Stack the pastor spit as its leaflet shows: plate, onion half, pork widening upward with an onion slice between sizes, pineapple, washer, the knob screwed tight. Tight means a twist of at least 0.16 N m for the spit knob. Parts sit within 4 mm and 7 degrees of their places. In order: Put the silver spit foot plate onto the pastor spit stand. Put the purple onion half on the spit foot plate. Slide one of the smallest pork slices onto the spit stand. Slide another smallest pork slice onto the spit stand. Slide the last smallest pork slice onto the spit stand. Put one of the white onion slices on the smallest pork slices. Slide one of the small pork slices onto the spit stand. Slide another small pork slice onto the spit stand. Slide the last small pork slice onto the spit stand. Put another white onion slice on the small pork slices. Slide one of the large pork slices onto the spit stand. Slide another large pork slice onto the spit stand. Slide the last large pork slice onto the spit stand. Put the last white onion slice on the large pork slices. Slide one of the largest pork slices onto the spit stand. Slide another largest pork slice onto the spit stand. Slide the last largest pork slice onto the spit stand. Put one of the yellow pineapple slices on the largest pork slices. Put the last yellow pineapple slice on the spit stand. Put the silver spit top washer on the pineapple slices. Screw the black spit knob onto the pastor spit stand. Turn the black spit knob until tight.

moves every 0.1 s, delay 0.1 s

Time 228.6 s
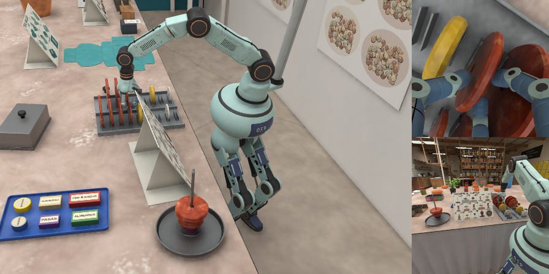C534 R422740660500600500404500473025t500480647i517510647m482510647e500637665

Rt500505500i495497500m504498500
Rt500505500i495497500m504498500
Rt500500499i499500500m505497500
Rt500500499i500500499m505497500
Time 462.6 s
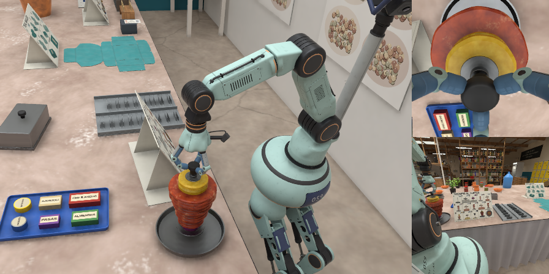C534 R502693491499600500451499413031t500476632i520512631m480512632e579612528

R500500501500553500500
R500500501500553500500
R500500501500553500500
R501500501500553500500m510491493
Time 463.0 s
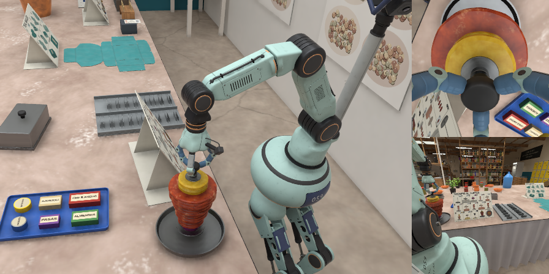C534 R502693491500600500403500476031t500476632i520511631m481512632e579612528

R501500500500554500500
R501500500500554501500
R501500500500554501500
R501500500500553500500
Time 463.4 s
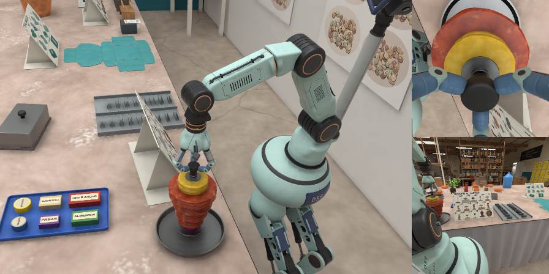C534 R502693491499600500416499554031t500476632i520511631m480512632e579612528

R500500500500553500500
R500500500500554500500
R501500500500553500500
R500500500500553500500
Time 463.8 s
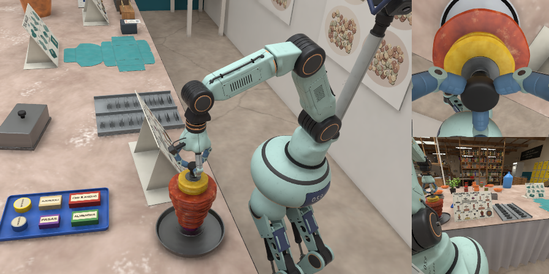C534 R502693491500600500482500598031t500476632i520511631m480512632e579612528

R500500500500554500500
R500500500501554500500
R500500500501550500500
R500500499500531500500
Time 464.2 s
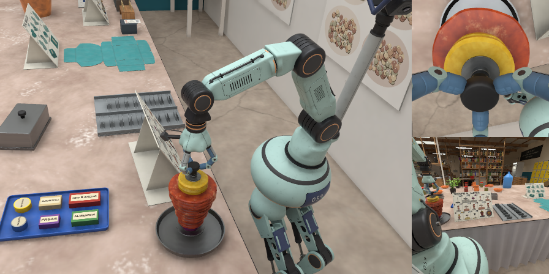C534 R502693491500600500560500580031t500476632i520511631m480511632e578612528

Rm509491493
hold
hold
Rt500504498i495497497m505495497
R500500500500497500500t500499500i499500500m501500500
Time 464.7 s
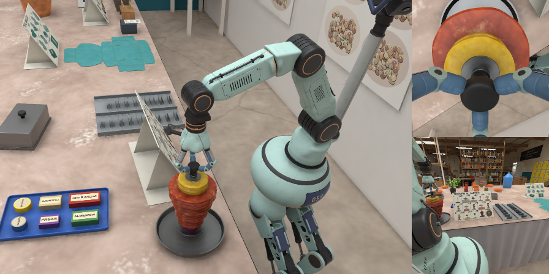C534 R502693491500600500579500561031t500476632i520512631m480511632e579612528

R500500500500492500500t500498500i502501500m498501500
R500500500501484500500t500496500i504502500m497502500
R500500500501467500500t500495500i505502500m495503500
R500500500500451500500i505502500
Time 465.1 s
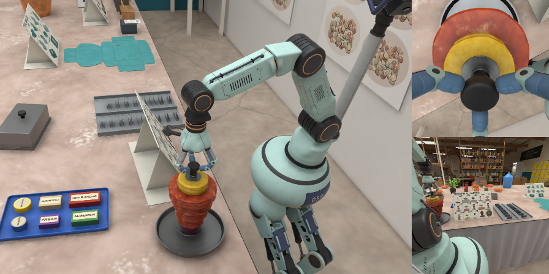C534 R502693491500600501565499576037t500473632i523513632m477513632e579612528

R500500500499445500500t500498501i503502501
R500500500500444500500i501501501
R499500500500443500500
R500500500500442500500
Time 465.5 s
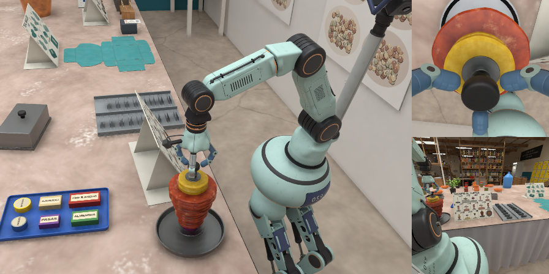C534 R502693491500600500499500600045t500469633i526515632m474515632e579612528

R500500500500442500500
R500500500500444500500
R500500500500444499500
R500500500500444499500
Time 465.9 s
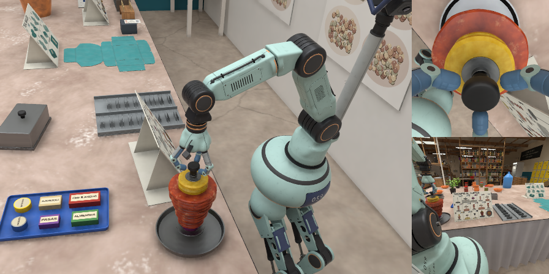C534 R502693491499600500422499563045t500470633i526515633m474515632e579612528

R500500500500443500500
R500500500500443500500
R500500500500442500500
R499500500500443500500
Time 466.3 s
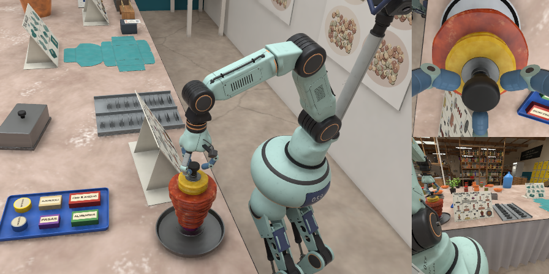C534 R502692491499600500402499482045t500470633i526515633m474515632e579612528

R500500500500443500500
R500500500500444500500
R500500500500443500500
R500500500500443500500
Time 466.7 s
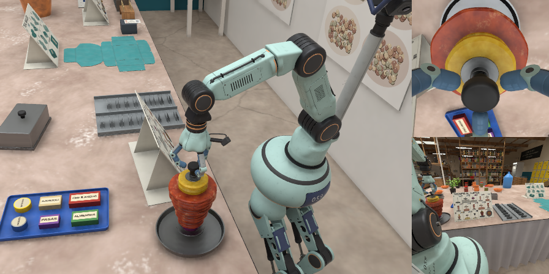C534 R502692491499600499460499408045t500470633i526515633m474515632e579612528

R500500500500443500500
R500500500500443500500
R500500500500443500500
R500500500500444500500
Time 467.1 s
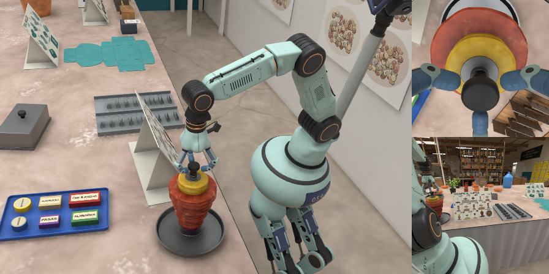C534 R502692491500600499535499406045t500470633i526515633m474515632e579612528

R500500500500443500500
R500500500500443500500
R500500500500443500500
R500500500500447500500
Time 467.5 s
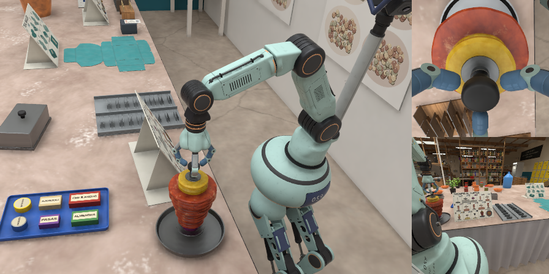C534 R502693491501600499597499476045t500470633i526515633m474515632e578612528

R500500500500468500500
R500500500500488501500
hold
hold
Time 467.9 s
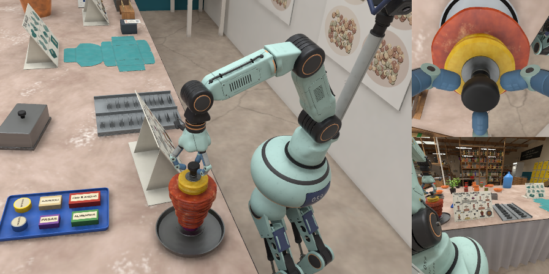C534 R502693491500600500599500516045t500470633i526515633m474515632e579612528

R500500500500502500500t500503500i496497500m504498500
R500500500500503500500
R500500500500506500500t500506500i496497500m504498500
R500500500500513500500t500505500i495498500m504498500
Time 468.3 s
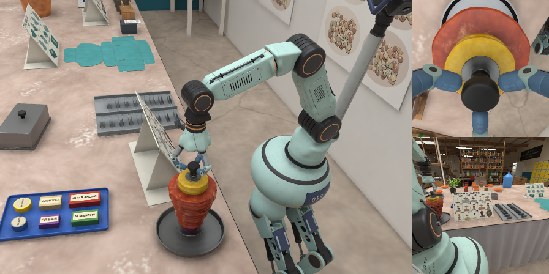C534 R502693491500600500599500514039t500472633i524513633m476514632e579612528

R500500500500528500500t500504500i495498500m504498500
R500500500500542500500t500499500i499500500m500499500
R500501500501549500500t500504496i492496494m507495495
R500501500501549500500t500511493i484491489m515491490
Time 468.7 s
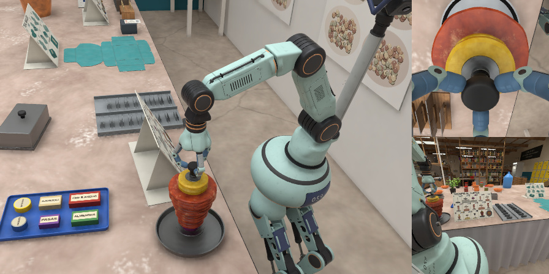C534 R502692491500600500593500464034t500475633i521512633m479513633e579612528

R500500500500539500500t500514491i480489485m519488485
R500499501500530500500t500513493i481490487m518489487
R500499501500526500500
R500499500500525500500
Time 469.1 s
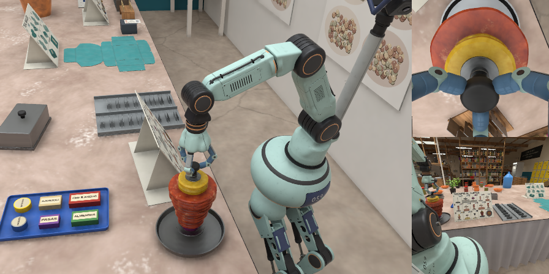C534 R502693491500600500564500423030t500477631i520511631m480512631e579612528

R500499501500525500500
R500499501500525500500
R500499501500524500500
R500499501500524500500
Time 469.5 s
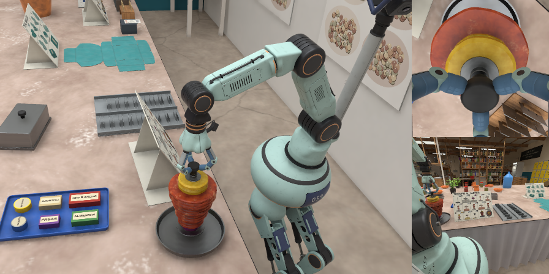C534 R502693491500600500527500404030t500477631i520511631m480512631e579612528

R500499501500525500500
R500499501500525500500
R500499501500525500500
R500499501500524500500
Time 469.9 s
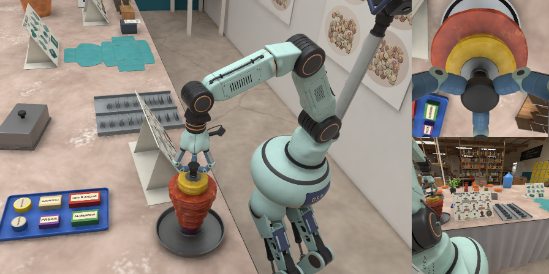C534 R502693491500600500489500401030t500477631i520511631m480512631e578612528

R500499501500524500500
R500499501500524500500
R500499501500525500500
R500499501500525500500m517488488
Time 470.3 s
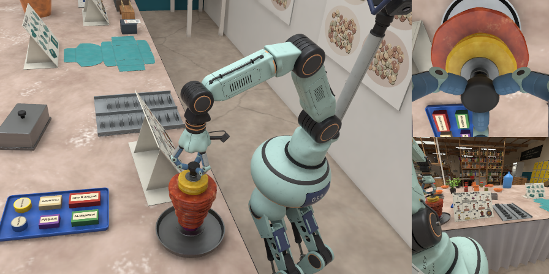C534 R502693491501600500458501409030t500477631i520511631m480512631e578612528

R500499501500525500500
R500499501500524500500
R500499501500525500500
R501499501500525500500
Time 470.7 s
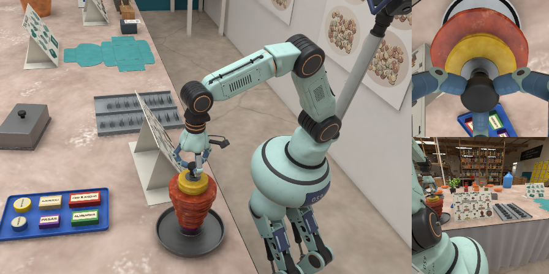C534 R502693491501600500427501431030t500477631i520511631m480512631e578612528

R501499501500524500500
R500499501500524500500
R500499501501525500500
R501499501501525501500
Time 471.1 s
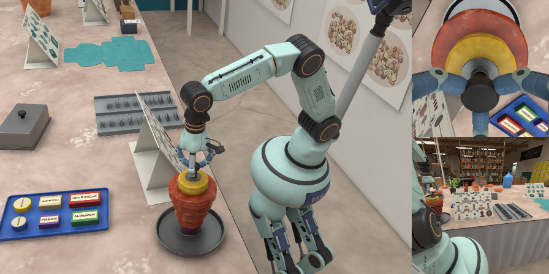C534 R502693491501600500407501463030t500477631i520511631m480512631e578612528

R501499501500524501500
R501499501500524500500
R501499500500525500500
R501499500500525500500
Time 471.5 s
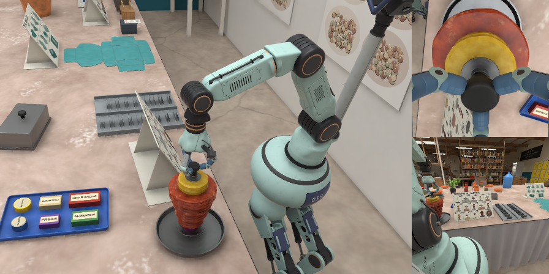C534 R502693491501600500400501499030t500477631i520510631m481512631e578612528

R501499500500525500500
R501499500500524500500m515486488
R501499500500518500500
R500499500500512500500i479494488
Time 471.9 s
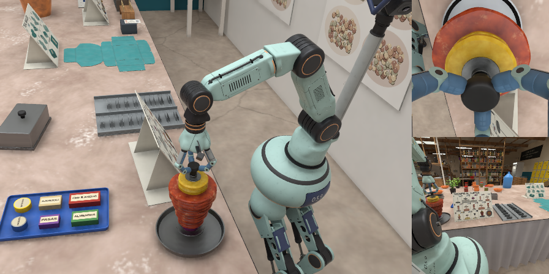C534 R502693491501600500407501536030t500477632i522508631m482513631e578612528

R501499500500509501500
R501500500500497500500
Ri478495487m513484488
hold
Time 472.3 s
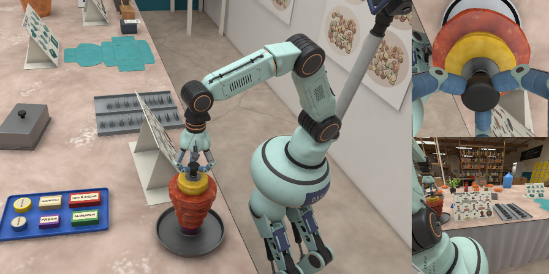C534 R502693491501600500410501544030t500477631i522509632m482513631e578612528

hold
hold
R501500500500502500500
R501500500500504500500
R501500500500505500500i479495487m514483487
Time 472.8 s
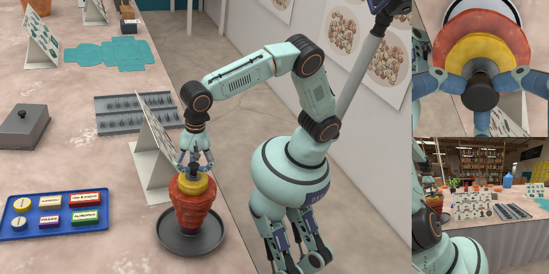C534 R502693491501600500410501543030t500477632i521509632m482513631e578612528

R501500500500505500500
R500500500500499500500
hold
hold
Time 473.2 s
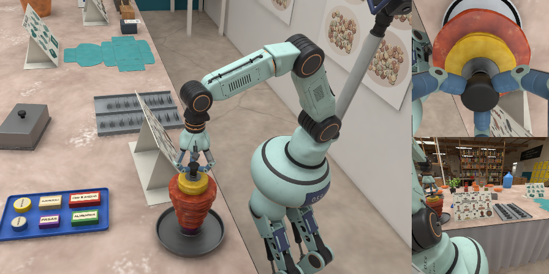C534 R502693491501600500410501544030t500477632i521509631m482513631e578612528

hold
Ri478496487m513482487
Rt500508495i486495492m511490492
Rt500502499i496499499m503497499
Rt500499500i501501500m499501500
Rt500497500i502502500m497501500
Rt500493501i505504500m494502500
Rt500488505i510508505m488505505
Rt500491505i508508506m489504506
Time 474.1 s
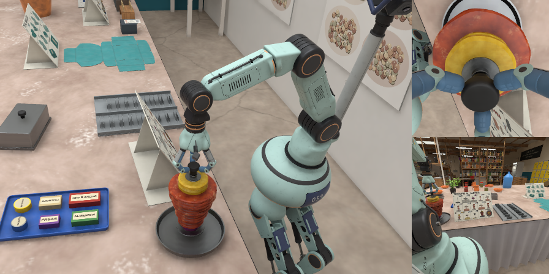C534 R502693491501600500410501544037t500472632i524510632m479515632e578612528

Rt500496503i504505504m494502504
hold
hold
R500499500
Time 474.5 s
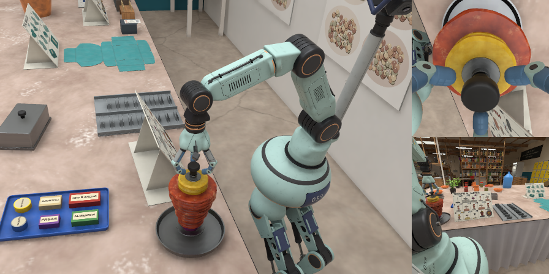C534 R502693491501600500410501545056t500464637i532518637m469518637e578612528

R500497500
R500494500
R500489500
R500482500
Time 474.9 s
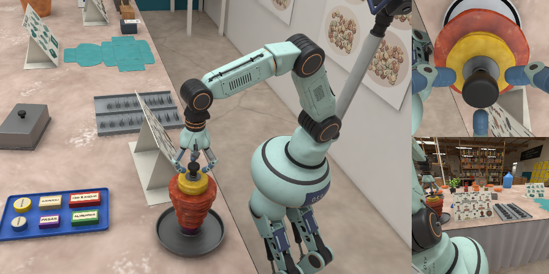C534 R502691491501600500410501545056t500464637i532518637m469518637e578612528

R500474500
R500468500
R500467500
R500468499
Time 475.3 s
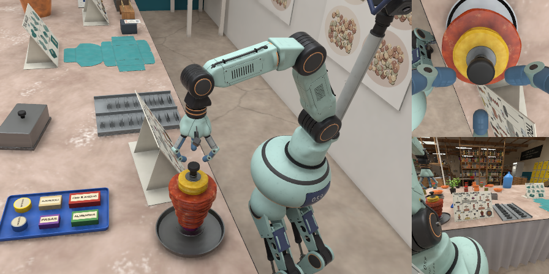C534 R502679491501600499410501545056t500464637i532518637m469518637e579611529

R499472499
R499479500
R500490500
R500497500
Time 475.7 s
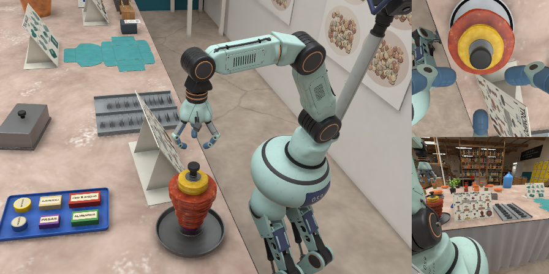C534 R502668491501600500411501545056t500464637i532518637m469518637e579611530

hold
hold
hold
hold
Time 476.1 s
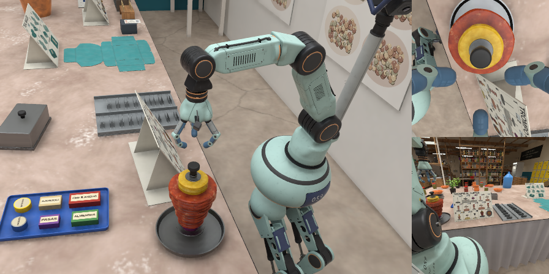C534 R502668491501600500410501545056t500464637i532518637m469518637e579611530

hold
hold
hold
hold
